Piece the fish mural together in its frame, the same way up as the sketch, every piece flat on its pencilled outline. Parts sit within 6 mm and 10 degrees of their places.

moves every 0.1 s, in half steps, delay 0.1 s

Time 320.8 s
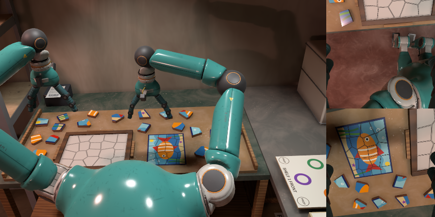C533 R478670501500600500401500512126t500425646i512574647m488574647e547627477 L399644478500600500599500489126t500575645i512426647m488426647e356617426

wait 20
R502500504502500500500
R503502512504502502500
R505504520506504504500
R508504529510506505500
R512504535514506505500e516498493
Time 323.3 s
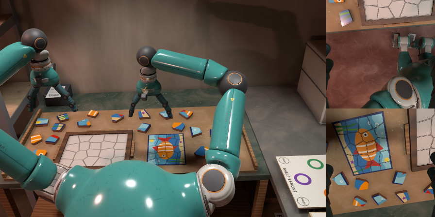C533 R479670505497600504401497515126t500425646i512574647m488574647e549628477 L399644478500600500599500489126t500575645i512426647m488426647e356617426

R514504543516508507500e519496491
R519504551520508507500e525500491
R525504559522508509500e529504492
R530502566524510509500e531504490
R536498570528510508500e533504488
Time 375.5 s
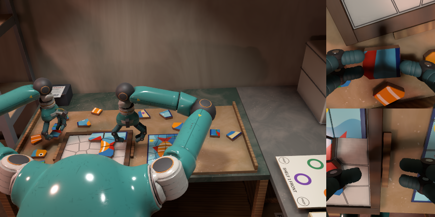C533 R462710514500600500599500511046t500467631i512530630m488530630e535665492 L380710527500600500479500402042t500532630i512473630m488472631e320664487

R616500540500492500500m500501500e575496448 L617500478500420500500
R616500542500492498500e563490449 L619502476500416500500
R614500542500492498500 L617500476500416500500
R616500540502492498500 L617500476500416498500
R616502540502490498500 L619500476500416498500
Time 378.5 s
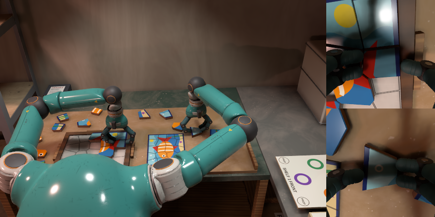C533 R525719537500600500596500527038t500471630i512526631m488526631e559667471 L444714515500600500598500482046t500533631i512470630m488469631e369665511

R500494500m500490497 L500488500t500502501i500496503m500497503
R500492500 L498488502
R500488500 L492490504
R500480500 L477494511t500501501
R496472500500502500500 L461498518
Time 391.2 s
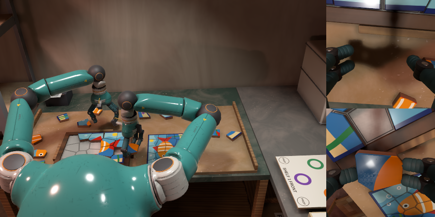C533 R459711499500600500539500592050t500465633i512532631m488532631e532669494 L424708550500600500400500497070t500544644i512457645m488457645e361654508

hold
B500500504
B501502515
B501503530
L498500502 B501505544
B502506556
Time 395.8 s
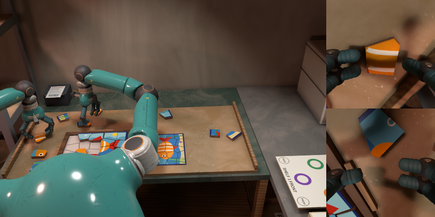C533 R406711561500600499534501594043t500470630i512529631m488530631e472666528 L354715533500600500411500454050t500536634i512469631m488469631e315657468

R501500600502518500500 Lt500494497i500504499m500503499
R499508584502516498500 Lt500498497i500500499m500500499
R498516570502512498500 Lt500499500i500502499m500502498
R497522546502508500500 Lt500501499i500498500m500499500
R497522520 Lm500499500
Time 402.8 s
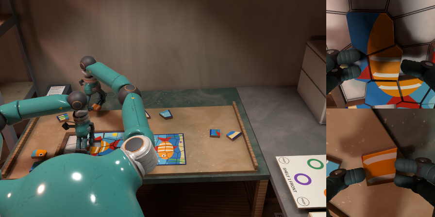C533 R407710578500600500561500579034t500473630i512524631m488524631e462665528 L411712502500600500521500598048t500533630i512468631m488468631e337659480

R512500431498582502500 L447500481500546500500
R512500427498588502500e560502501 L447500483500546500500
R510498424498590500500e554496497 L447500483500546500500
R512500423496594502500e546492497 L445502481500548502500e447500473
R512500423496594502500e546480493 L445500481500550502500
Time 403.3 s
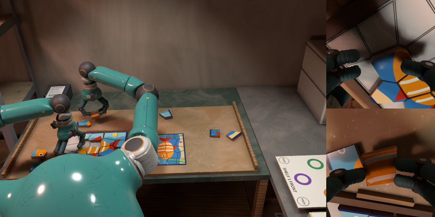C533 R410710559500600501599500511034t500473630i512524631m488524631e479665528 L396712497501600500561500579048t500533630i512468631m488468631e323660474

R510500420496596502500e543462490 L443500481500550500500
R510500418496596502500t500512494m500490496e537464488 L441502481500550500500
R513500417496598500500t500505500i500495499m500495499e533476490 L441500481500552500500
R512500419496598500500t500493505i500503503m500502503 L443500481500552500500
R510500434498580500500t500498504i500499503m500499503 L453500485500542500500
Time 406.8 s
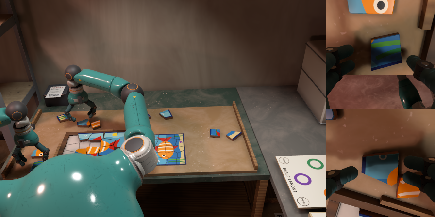C533 R394714561500600500589500545057t500462636i512537637m488537637e460664527 L363711487500600500600500496070t500544644i512457646m488457645e298664452

hold
hold
hold
R498510500
R496522502500502500500
R498524502
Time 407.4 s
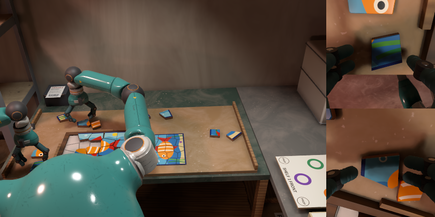C533 R394716561500600500589500545057t500462636i512537637m488537637e461666528 L363711487500600500600500496070t500544644i512457646m488457645e298664452

R500518500
hold
R500502500
Rt500503497i500496494m500496494
Rt500506494i500495494m500495494
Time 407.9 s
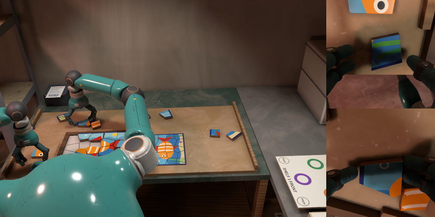C533 R394719561500600500590500544055t500463635i512535635m488535635e461667528 L363711487500600500600500496070t500544644i512457646m488457645e298664452

Rt500505494i500495495m500495495
Rt500501499i500495498m500500499
Rt500496504m500501501
Rt500498504i500499500m500499500
Rt500503501i500499499m500497499
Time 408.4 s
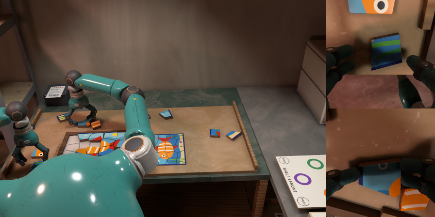C533 R394719561500600500590500544051t500464634i512530631m488533632e461667528 L363711487500600500600500496070t500544644i512457646m488457645e298664452

Rt500505499
Rt500505497i500498500m500496499
Rt500505497i500497500
R500498500t500504497
R500498500
R500496500i500496499
R500492500t500505498m500496499
R500486500
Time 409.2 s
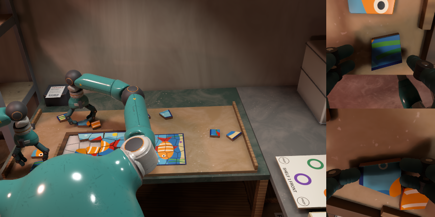C533 R394718561500600500590500544047t500466632i512530631m488531631e461666528 L363711487500600500600500496070t500544644i512457646m488457645e298664452

R500478500t500506498i500495499m500495499
R500472498t500507497i500494499m500494499
R501468486500502500500e504474498
R500468468500506500500t500508496i500493498m500493498e512474499
R497478438500512500500
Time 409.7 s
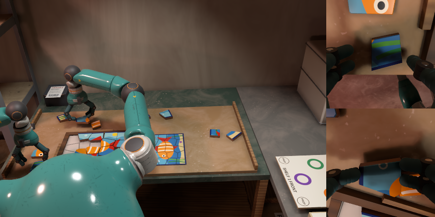C533 R394711557500600500591500542047t500466631i512530632m488531631e462661527 L363711487500600500600500496070t500544644i512457646m488457645e298664452

R497494412498516500500t500510496i500492497
R497500400498516500500
R498500398498518500500t500511496m500491497
R496500396498520500500
R495500400498518500500t500512496i500490497
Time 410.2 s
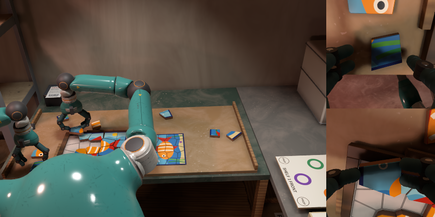C533 R393710530500600500596500526047t500466631i512530631m488531631e468660528 L363711487500600500600500496070t500544644i512457646m488457645e298664452

R496500420498514500500
R499502440498510500500
R500502468498506500500
R499502490
hold
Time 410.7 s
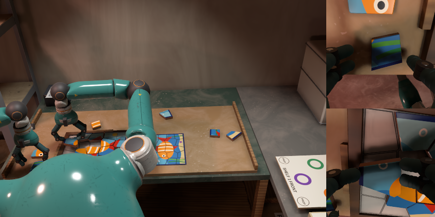C533 R393710517500600500598500518047t500466631i512530632m488531631e467660527 L363711487500600500600500496070t500544644i512457646m488457645e298664452

hold
hold
R500504502500502500500 L502512500
R498510502500506500500 L502522502
R498516502 L500522502
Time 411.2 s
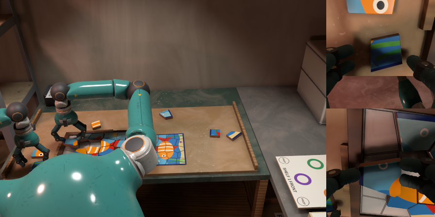C533 R393711517500600500599500516047t500466631i512530632m488531631e466661527 L364714488500600500600500496070t500544644i512457646m488457645e298665452

R498518502 L500516500
R500516500 L496510500
R500514500 L490504499
R500510500 L488500499
Rt500510496i500492497m500493498 L490498499
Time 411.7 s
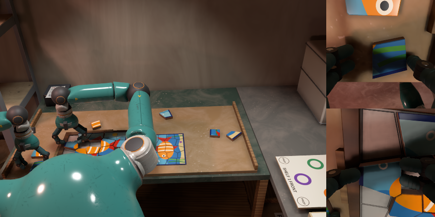C533 R393716517500600500599500516047t500466631i512530631m488531631e467663528 L362716487500600500600500496070t500544644i512457646m488457645e297666451

Rt500503499i500497499m500497499
R500498500t500499501i500501500m500501501 L500496500
R500496500t500498502i500502500m500502503 L502486500
R500494500t500497503i500503500 L502478500
R500488500t500499501i500505503m500502502 L504484500
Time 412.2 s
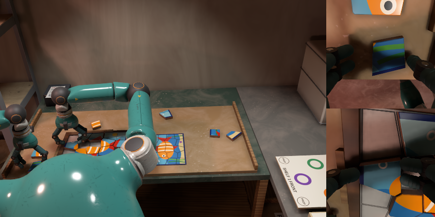C533 R393715517500600500599500516051t500464633i512532631m488533634e466663528 L362713487500600500600500496070t500544644i512457646m488457645e296665450

R500484500i500503503 L506494500t500497496i500504494m500504494
R500484504m500501500 L510504501t500492491i500511486m500511486
R501488510 L512508499t500490486i500508489m500506491
R503494520 L508510498t500497494m500504493
R505498526 L504510500t500499498i500501497m500501497
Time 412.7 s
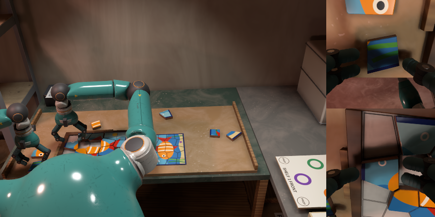C533 R393712520500600500599500516053t500465633i512535634m488534634e467661528 L364714487500600500600500496052t500535633i512467634m488466634e298666452

R503500520 Lt500501501m500502497
Lt500499498
Lt500498500i500501499m500501499
R500500500 Lt500496500i500504499m500504499
Lt500499498i500500499m500499500
Li500499500m500499500
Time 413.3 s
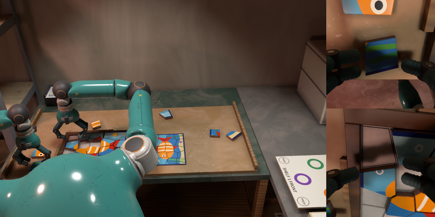C533 R393712522500600500599500516053t500465633i512535634m488534634e467661528 L364715487500600500600500496047t500533632i512469631m488469631e298666452

Rt500502497i500498497m500499497 L500502500
R504500504500504500500t500503499i500498500m500499500e508490498 L502510500500502500500t500500499
R507500510500512500500t500501498i500499498m500499498e512492501 L504518498
R519500523500528500500t500502500i500498500m500498500 L504518498500502500500e500506502
R530502536500542500500t500505499i500496499m500495499 L500516500t500496499i500504499m500504499
R536496546500550502500t500499499i500500499m500500499 L500504502t500495499
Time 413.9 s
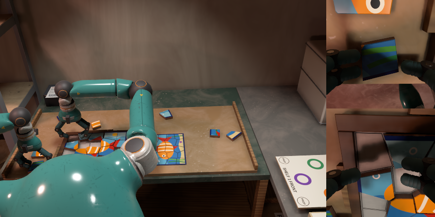C533 R396711526500600500600500500048t500467631i512532633m488532632e472659528 L365718487500600500600500495048t500533630i512468631m488468631e298667453

R539504548498556500500 Li500505500m500505500
R539500550500558500500t500497500 Lt500494500i500505500m500505500
R541500552500560500500 Lt500498500i500501500m500501500
R541500552500560500500m500501500 Lt500493497i500504498m500504498
R541500550500558500500 Lt500489495i500507497m500507497
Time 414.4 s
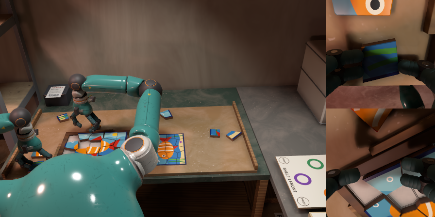C533 R407712540500600500585500448049t500466630i512532632m488532632e482660527 L365718487500600500600500495041t500530630i512472631m488472631e298667453

R539500550500558500500 Lt500488495i500508497m500508497
R539500550500558500500 L500500500i500509497m500509497
R539500550500558500500 L500498500
R541500550500558500500 L500496500
R541500550500558500500 L500492500
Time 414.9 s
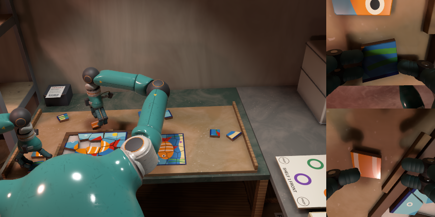C533 R418712554500600500544500410049t500466631i512532632m488533632e488660526 L365718487500600500600500495040t500529630i512472630m488472630e298667453

R541500550500556500500 L500486500
R539500550500556500500e510494495 L500480500
R539500550500558500500e508494496 L500474502500502500500
R539498550500558502500e504500500 L498470502500516500500
R541500550500558500500e500498500 L498470500500534500500
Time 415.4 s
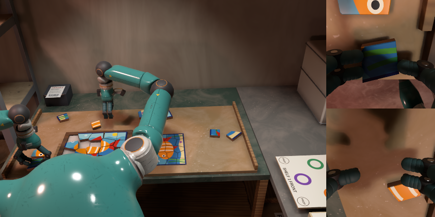C533 R429711568500600500489500401049t500466631i512532632m488533632e491660525 L365713487500600500600500492040t500529630i512472630m488472630e298664453

R539500550500558500500 L498482500502564500500
R537500548500554500500 L496494500500590500500
R532502538500544500500 L494502502500604500500
R523502527500532500500 L494500502500608500500e498512500
R511500515500518500500 L494500500500610500500
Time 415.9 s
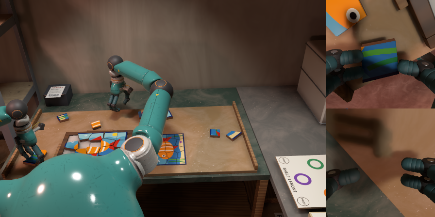C533 R439712580500600500444500417049t500466631i512532632m488533632e489660526 L363710488500600500567500426040t500529630i512472630m488472630e298666453

L496498502500604498500e500508500
R500498502 L496500502500586498500
L496500502502562500500
L498500500502534500500
L500500500500514500500
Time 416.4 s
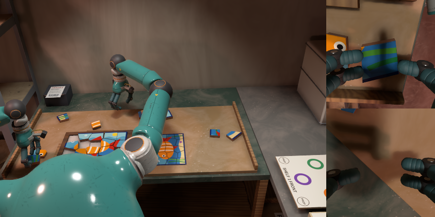C533 R440711582500600500439500420049t500466631i512532632m488533632e489660526 L362710488500600500495500400040t500529630i512472630m488472630e298668452

hold
hold
B500500499
B500499490
B499497474
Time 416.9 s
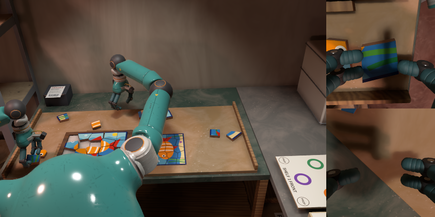C533 R442711582500600500439500421049t500466631i512532632m488533632e491660525 L363710489500600500491500400040t500529630i512472630m488472630e298669454

B498496457
B498495445
B498494440
B498495442
B498496451
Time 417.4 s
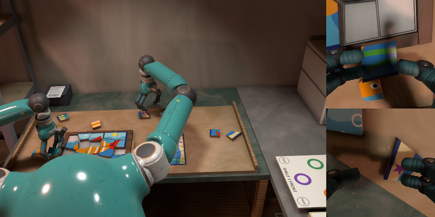C533 R481712575500600500424500435049t500466631i512532632m488533632e517660510 L385710500500600500471500404040t500529630i512472630m488472630e315669479

B499497465
B500498483
hold
hold
hold
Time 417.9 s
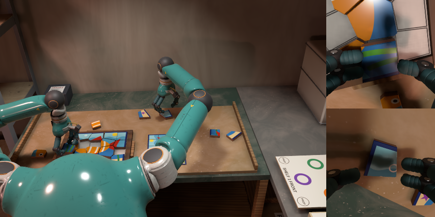C533 R493712571500600500420500440049t500466631i512532632m488533632e525660504 L393710502500600500465500406040t500529630i512472630m488472630e321669486

hold
hold
R500510502 L498504498500498500500
R498518502 L496510498t500488494
R498520500 L498514498500498500500
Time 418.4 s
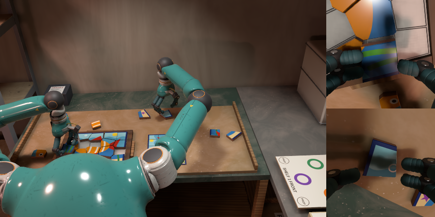C533 R493713571500600500420500440049t500466631i512532632m488533632e525661504 L392711502500600500466500406040t500529630i512472630m488472630e320669486

R500520500 L500514498
R502520500 L500512500
R500518500 L500510500
R500514500 L500508500
R500512500t500504499i500496499m500496499 L500506500t500491495i500506498m500507498
